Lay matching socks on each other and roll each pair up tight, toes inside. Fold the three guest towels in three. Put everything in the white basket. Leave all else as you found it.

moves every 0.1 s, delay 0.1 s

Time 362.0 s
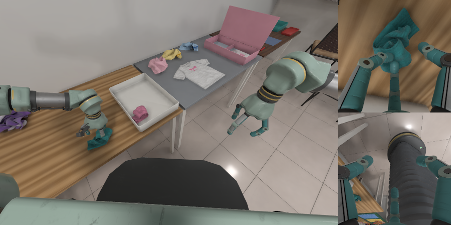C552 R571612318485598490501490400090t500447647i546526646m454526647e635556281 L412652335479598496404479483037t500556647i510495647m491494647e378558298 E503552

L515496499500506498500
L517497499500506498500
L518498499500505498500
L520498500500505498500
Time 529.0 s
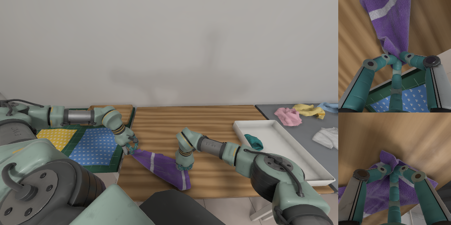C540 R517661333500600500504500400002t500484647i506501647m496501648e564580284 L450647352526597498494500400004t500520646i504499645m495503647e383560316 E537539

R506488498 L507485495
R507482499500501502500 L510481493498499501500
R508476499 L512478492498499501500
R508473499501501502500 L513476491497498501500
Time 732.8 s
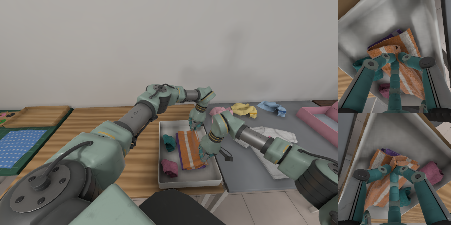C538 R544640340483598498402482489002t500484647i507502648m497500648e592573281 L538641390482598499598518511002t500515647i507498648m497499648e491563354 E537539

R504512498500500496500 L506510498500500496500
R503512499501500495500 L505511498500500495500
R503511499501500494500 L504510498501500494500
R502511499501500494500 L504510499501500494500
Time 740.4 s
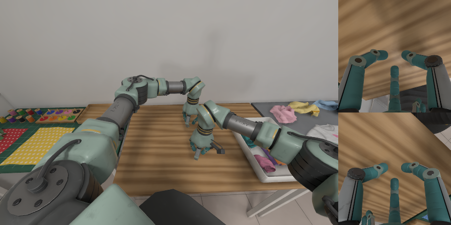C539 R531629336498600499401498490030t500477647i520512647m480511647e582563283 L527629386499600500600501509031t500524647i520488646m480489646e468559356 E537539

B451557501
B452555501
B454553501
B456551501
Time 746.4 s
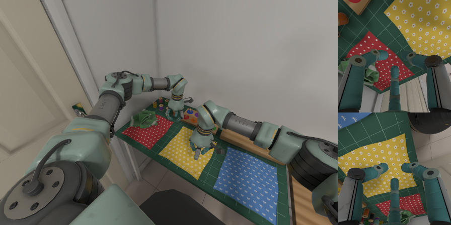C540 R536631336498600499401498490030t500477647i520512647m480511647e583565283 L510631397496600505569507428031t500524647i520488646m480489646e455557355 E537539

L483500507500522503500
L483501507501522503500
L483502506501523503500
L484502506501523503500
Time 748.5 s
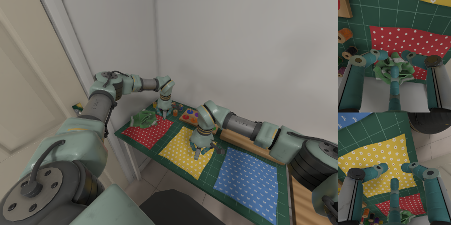C540 R536631336498600499401498490030t500477647i520512647m480511647e583565283 L493635406493599512507513401031t500524647i520488646m480489646e446556354 E537539

L482501512504483496500
L481502513505482495500
L481503513504482495500
L481503513505482495500
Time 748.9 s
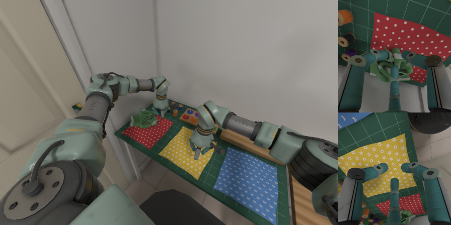C540 R536631336498600499401498490030t500477647i520512647m480511647e583565283 L488636411495599515525516404031t500524647i520488646m480489646e443557354 E537539

L481504513504482495500
L481505513504483495500
L481506514503483494500
L483507513503484493500
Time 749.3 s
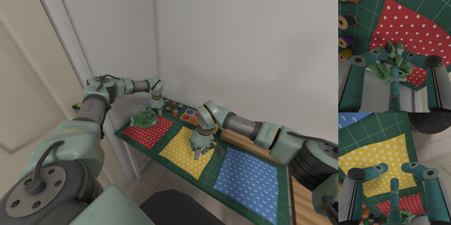C540 R536631336498600499401498490030t500477647i520512647m480511647e583565283 L482638415497598519543518412031t500524647i520488646m480489646e439560353 E537539

L482509513502484493500
L484509512502485493500
L485509511502486494500
L488507509502489495500
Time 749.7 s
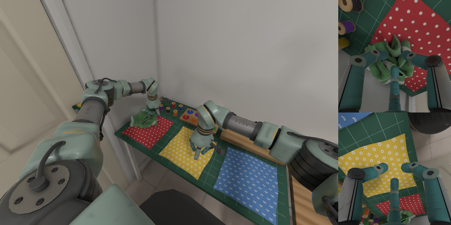C540 R536631336498600499401498490030t500477647i520512647m480511647e583565283 L477641420501598520559516421031t500524647i520488646m480489646e437563352 E537539

L490505506502491496500
L494503503501494497500
hold
L499499499
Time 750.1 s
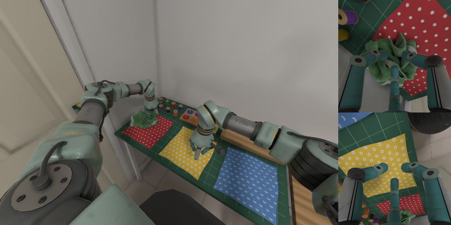C540 R536631335498600499401498490030t500477647i520512647m480511647e583565282 L474643422503597522567514427031t500524647i520488646m480489646e436565351 E537539

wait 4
L500497498
hold
hold
Lt500510500i495503501m505503501
hold
Lt500510500
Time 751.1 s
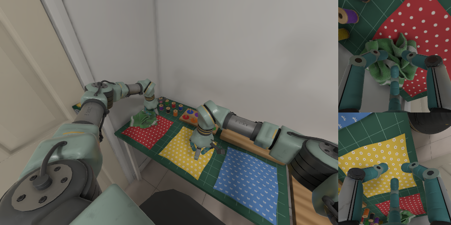C540 R536631335498600499401498490030t500477647i520512647m480511647e583565283 L474643423503597522567514427031t500525647i520489647m481489647e436565351 E537539

Lt500511500i495503500m506503500
Lt500512500i494503499m506503499
Lt500511500i495503499
Lt500507500
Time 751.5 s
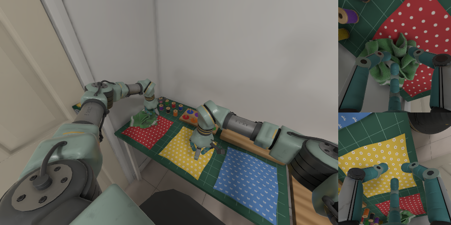C540 R536631335498600499401498490030t500477647i520512647m480511647e583565283 L474643423503597522567514427031t500540647i514492647m487493647e436565351 E537539

hold
hold
hold
L500500499500501500500
L499501500500503499500
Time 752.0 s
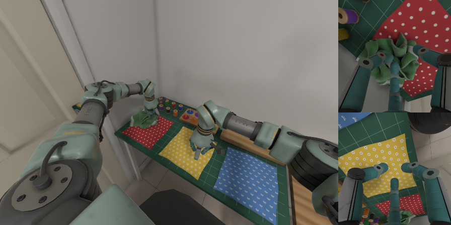C540 R536631335498600499401498490030t500477647i520512647m480511647e583565283 L474643423503597522567514427031t500546647i510494646m490494647e436565351 E537539

L499504501499505499500
L498506502499506498500
L498508503499507498500
L498510503499508498500
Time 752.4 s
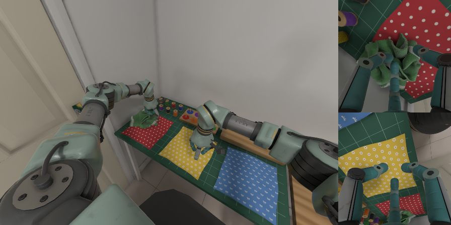C540 R536631336498600499401498490030t500477647i520512647m480511647e583565283 L474645424506598521564513424031t500547647i510494646m490494647e437566352 E537539

L499510503499508498500
L500511501499507498500
L500512500499505499500
L500511499
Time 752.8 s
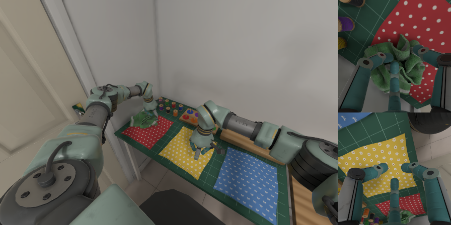C540 R536631335498600499401498490030t500477647i520512647m480511647e583565283 L473649425509598519558510419031t500547647i510494646m490494647e439569352 E537539

L500511499
L500509498
L501508498
L501506497
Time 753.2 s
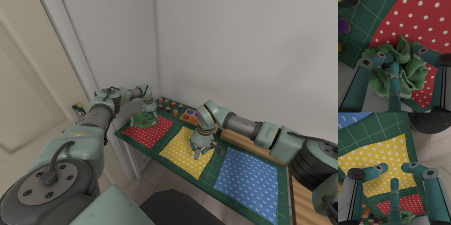C540 R536631335498600499401498490030t500477647i520512647m480511647e583565282 L473653425510598518556510418031t500547647i510494646m490494647e442572352 E537539

hold
L500500498500500500500
hold
hold
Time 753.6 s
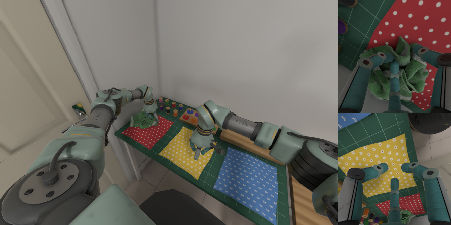C540 R536631335498600499401498490030t500477647i520512647m480511647e583565282 L473655425510598518556510418031t500547647i510494646m490494647e442573352 E537539

L500498497
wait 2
Lt500496500i497502500m504502500
L500498496t500495500i496502500m504503500
Li496502500m504503500
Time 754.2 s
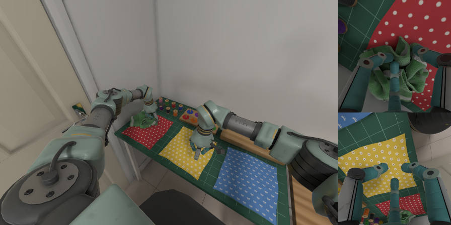C540 R536631335498600499401498490030t500477647i520512647m480511647e583565283 L473655425510598518556510418028t500545647i509495647m491495647e443573352 E537539

Lt500495500i496502500m505503500
L501497496t500495500i495503500m505503500
L501497496t500495500m506503500
L501497496t500494500i494503499m506503499
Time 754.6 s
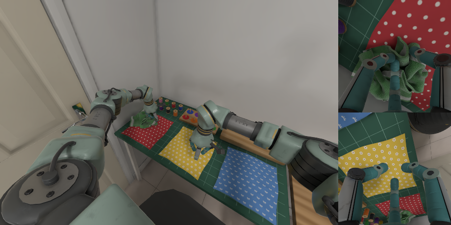C540 R536631335498600499401498490030t500477647i520512647m480511647e583565283 L473655425510598518556510418020t500539647i507497648m494497648e442573352 E537539

L501498496t500494499i493503498
L502498496t500494500i493502498
L502498496t500494500
L502498496t500495500
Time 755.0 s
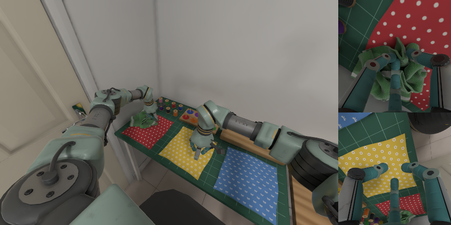C540 R536631335498600499401498490030t500477647i520512647m480511647e583565283 L474655424510598518556510418014t500532647i506499649m494499649e441573352 E537539

L501497496t500495500
L501497496t500494500
L501497496t500495500
L501498496t500494500
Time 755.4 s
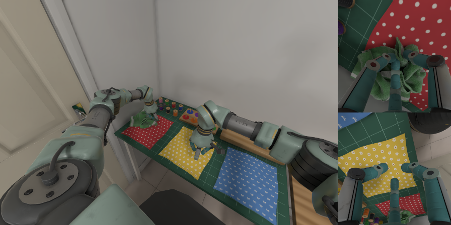C540 R536631335498600499401498490030t500477647i520512647m480511647e583565282 L474655424510598518556510418010t500526647i506499649m494499649e441573352 E537539

L501498496t500494500
L501498496t500494500
L501498496t500494499
L502498496t500493499
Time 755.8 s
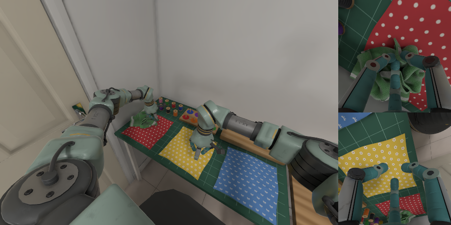C540 R536631335498600499401498490030t500477647i520512647m480511647e583565283 L474655423510598518556510418007t500521647i506498649m494498650e441572352 E537539

L501498496t500493499
L501497496t500492497i486507492m514507492
Lt500486493i478512485m522512485
Lt500481490i472516478m528516478
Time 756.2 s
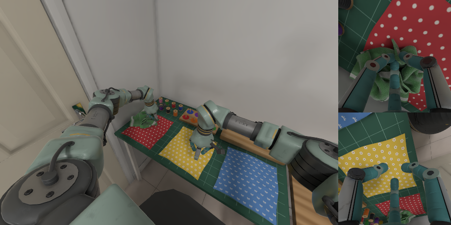C540 R536631335498600499401498490030t500477647i520512647m480511647e583565283 L475655423510598518556510418005t500518647i506497649m495497650e440572352 E537539

hold
hold
L500498498
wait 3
L500496498
L500493498
L500490498
L499487498
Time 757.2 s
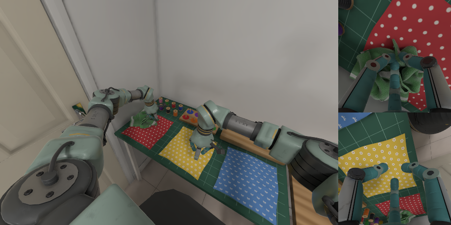C540 R536631335498600499401498490030t500477647i520512647m480511647e583565283 L475654423510598518556510418003t500517647i506499649m496498649e440572352 E537539

L499485497500500499500
L499483498
L499482498
L499481498
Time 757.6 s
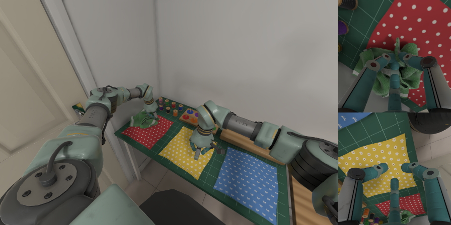C540 R536631335498600499401498490030t500477647i520512647m480511647e583565282 L474651423510598518556509418003t500517647i506499649m496498649e438570351 E537539

L498481498500499500500
L497481498500498500500
L497482498
L497482498501498501500
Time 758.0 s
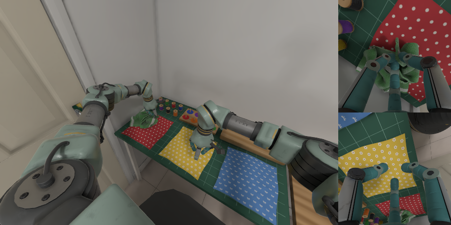C540 R536631335498600499401498490030t500477647i520512647m480511647e583565282 L474646423511598518557509418003t500517647i506499649m496498649e436567351 E537539

L497482498501498501500
L496482498501497501500
L495482498
L495482499501498500500
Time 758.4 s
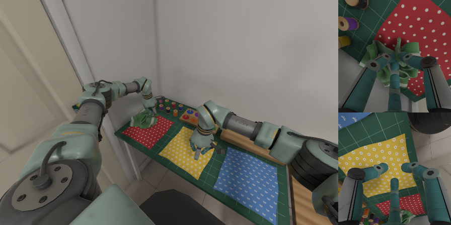C540 R536631335498600499401498490030t500477647i520512647m480511647e583565282 L473641423509598519559510420003t500517647i506499649m496498649e434564351 E537539

L496482498501498500500
L496482499501498500500
L495483499501498501500
L495485498501498501500
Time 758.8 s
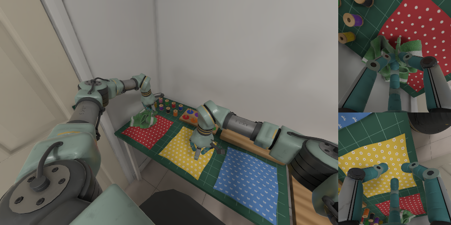C540 R536631335498600499401498490030t500477647i520512647m480511647e583565282 L471636423509598520561511421003t500517647i506499649m496498649e432562350 E537539

L496487498
L497489498
L498492498500499500500
hold
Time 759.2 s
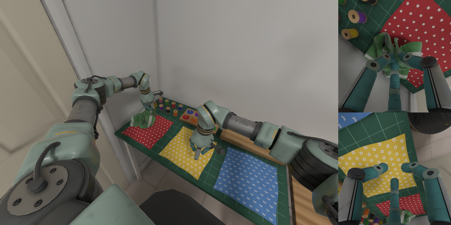C540 R536631335498600499401498490030t500477647i520512647m480511647e583565283 L470632423508597521562512422003t500517647i506499649m496498649e431560350 E537539

hold
hold
hold
hold
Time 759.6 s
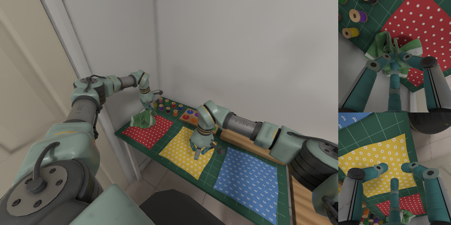C540 R536631336498600499401498490030t500477647i520512647m480511647e583565283 L470631423508597521562512423003t500517647i506499649m496498649e431560350 E537539

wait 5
L500498498
hold
L499494499
L497490499501499500500
